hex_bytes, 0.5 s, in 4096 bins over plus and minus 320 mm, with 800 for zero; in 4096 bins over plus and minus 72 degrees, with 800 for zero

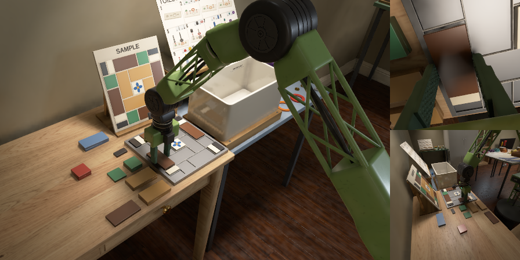R -34 863 946, 0 100 -1, 71 1 70, 46. Base. Camera 890, 6 61 79, 100 -10 0

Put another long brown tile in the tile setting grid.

80080081E800800800A8E800800800
